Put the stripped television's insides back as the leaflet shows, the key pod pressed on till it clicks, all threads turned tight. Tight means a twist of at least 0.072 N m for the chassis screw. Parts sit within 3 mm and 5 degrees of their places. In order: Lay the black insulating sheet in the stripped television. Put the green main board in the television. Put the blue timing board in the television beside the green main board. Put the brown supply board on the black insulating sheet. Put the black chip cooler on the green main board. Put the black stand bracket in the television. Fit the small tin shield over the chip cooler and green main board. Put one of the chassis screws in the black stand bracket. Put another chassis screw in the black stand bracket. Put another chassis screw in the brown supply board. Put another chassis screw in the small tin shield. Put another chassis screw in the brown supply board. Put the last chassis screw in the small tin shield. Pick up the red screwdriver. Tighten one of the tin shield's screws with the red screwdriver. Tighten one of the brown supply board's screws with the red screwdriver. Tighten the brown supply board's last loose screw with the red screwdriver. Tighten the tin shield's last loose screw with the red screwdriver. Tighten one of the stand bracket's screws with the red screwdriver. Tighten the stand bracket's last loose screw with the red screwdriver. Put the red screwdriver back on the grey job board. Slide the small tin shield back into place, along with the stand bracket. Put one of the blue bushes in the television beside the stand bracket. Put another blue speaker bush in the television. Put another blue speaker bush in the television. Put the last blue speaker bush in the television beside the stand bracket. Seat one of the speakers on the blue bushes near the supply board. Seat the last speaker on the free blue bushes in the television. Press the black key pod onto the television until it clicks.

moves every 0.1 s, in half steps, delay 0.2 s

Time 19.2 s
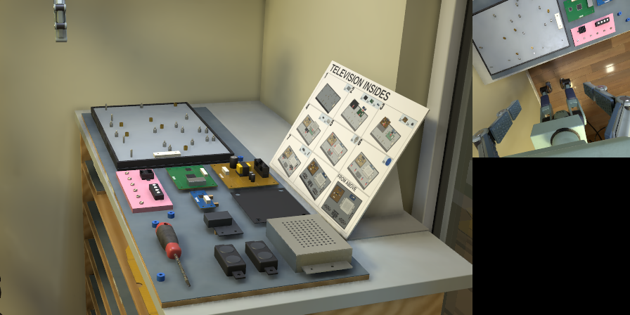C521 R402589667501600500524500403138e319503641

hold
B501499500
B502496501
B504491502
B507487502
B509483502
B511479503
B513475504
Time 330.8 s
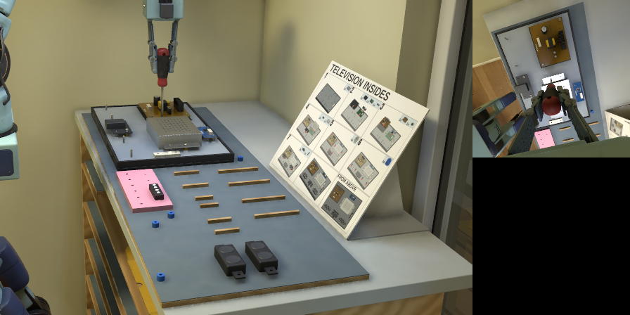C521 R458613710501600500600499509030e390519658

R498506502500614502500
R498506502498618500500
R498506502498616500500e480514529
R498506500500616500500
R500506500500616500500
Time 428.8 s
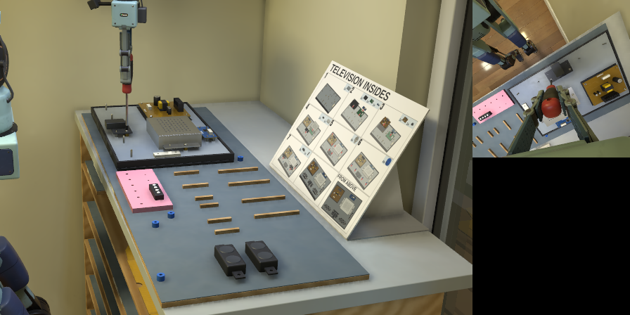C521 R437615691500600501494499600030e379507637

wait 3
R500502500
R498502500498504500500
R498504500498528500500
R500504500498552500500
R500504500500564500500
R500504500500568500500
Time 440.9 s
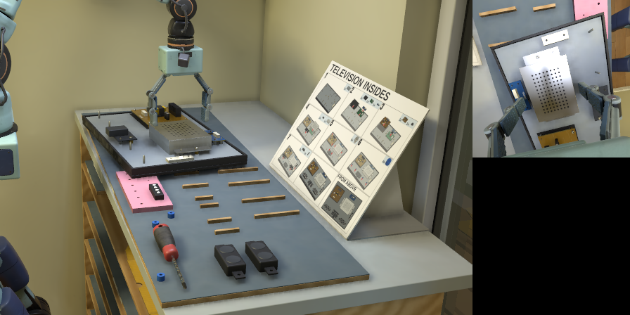C521 R472640675501600498409500458122e401522658

hold
hold
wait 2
R500510500500498498500
R500518500
R500524500
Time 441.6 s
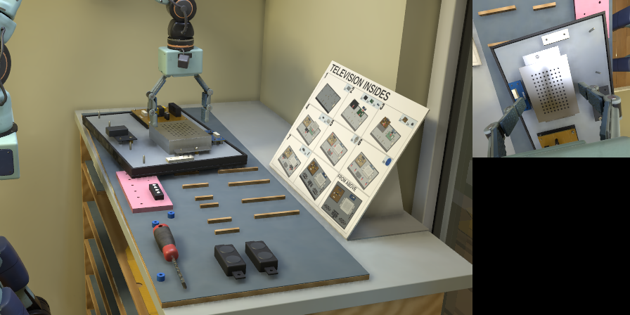C521 R472641675502600498409501458122e401522658

R502524500
R500520500
R498516500
R500510500
hold
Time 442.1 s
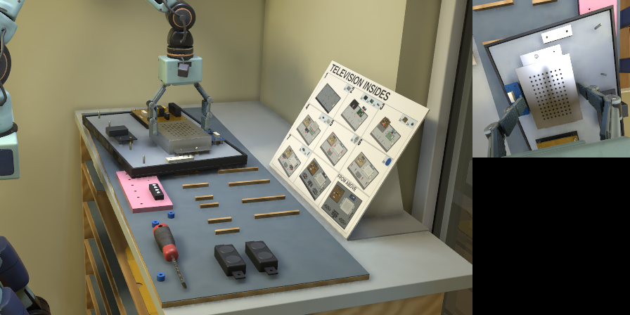C521 R472647675502600498409501458122e403524660

hold
R500498500500500500478
hold
R500500500
hold
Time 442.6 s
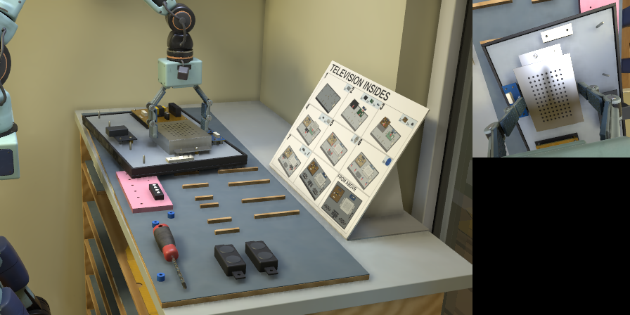C521 R472647675502600498409501458114e403524660

hold
hold
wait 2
R500498500
R500494500
R500490500
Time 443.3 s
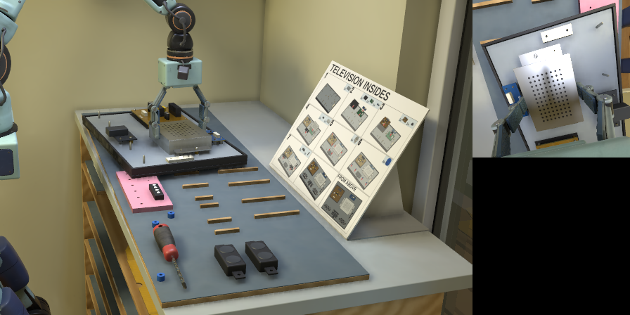C521 R472647675502600498409501458109e403524660

R500488500
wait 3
R500486500
R500484500
R500482500
R500480500
hold
hold
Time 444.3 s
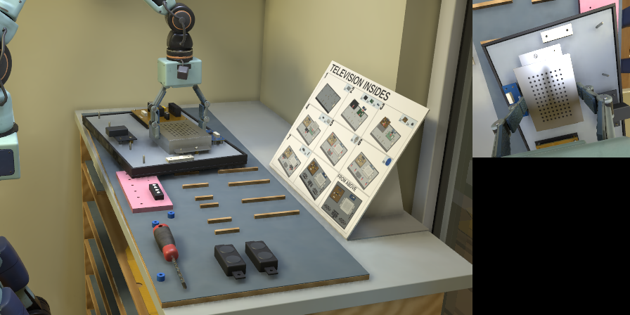C521 R472647675502600498409501458109e402524659

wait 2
R498482502
R496484506500502500500
R495484512500504500500
R491486519
R488486527502508500500
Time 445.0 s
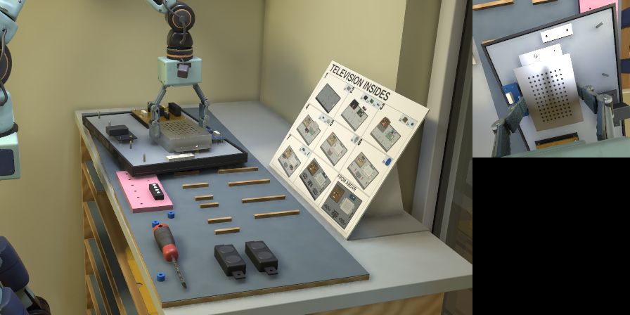C521 R472646676502600497410501457109e402524660

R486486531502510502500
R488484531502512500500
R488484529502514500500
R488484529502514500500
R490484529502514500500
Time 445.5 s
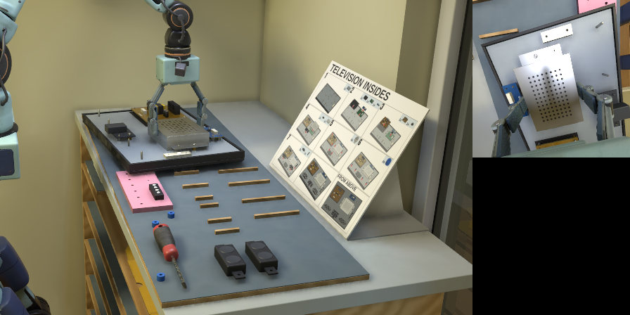C521 R470646681502600497409501459109e400525662

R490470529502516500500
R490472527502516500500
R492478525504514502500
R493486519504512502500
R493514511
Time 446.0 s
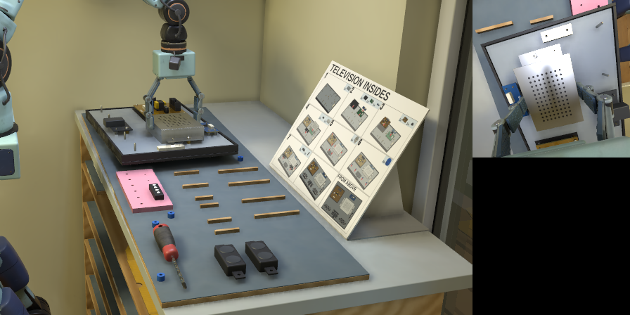C521 R468644688503600497406502466111e397525664

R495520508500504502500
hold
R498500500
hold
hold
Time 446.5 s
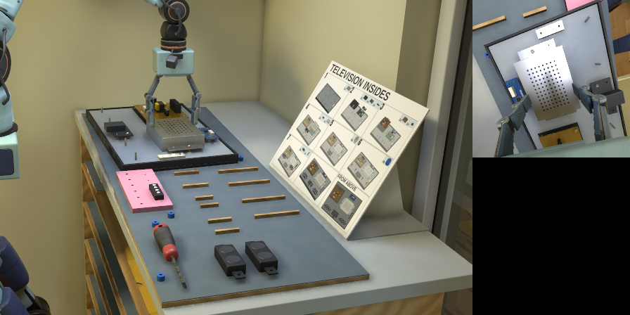C521 R467644690501600498405501470100e397526665

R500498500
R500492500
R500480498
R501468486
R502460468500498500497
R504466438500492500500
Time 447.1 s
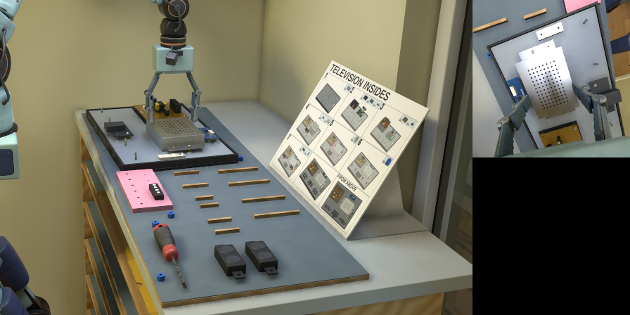C521 R467640689501600498405501470100e396524663

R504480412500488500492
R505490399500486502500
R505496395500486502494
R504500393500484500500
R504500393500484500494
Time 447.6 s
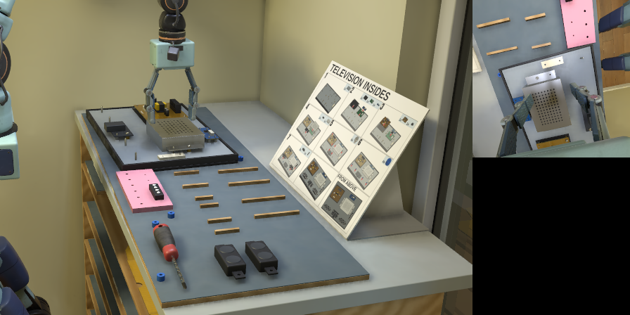C521 R468635665501600499408501460085e396516650

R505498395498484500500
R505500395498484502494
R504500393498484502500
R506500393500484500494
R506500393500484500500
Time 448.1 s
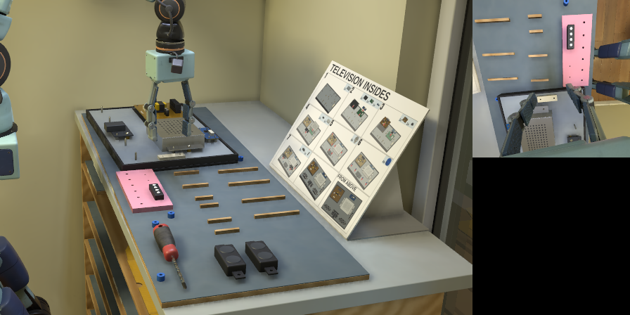C521 R469635636501600499416500446074e399511637

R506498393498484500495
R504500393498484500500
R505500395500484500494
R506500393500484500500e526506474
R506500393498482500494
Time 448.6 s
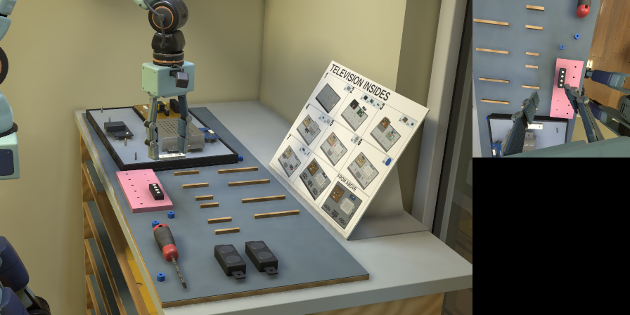C521 R471635606501600500425501433057e404511626

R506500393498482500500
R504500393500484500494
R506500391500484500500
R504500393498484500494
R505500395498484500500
